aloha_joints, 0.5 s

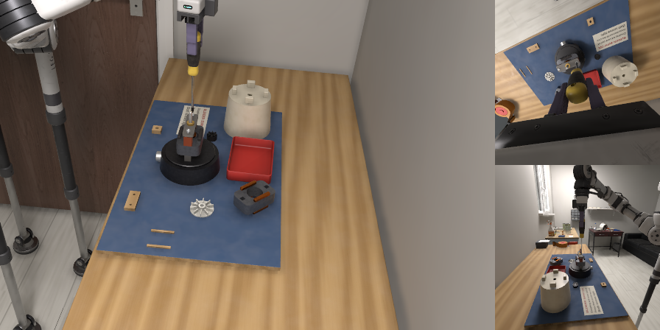R joints 54 116 -67 107 -57 102 50, 643 52 323, 0 0 -100, -19 98 0, 32. Torso joints 601. Base. Camera 1122 -900 827, -26 75 -61, 92 38 8
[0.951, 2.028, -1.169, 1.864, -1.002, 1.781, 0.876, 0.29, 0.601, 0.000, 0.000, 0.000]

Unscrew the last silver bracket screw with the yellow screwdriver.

[0.955, 2.037, -1.173, 1.861, -1.002, 1.779, 2.009, 0.00, 0.601, 0.000, 0.000, 0.000]
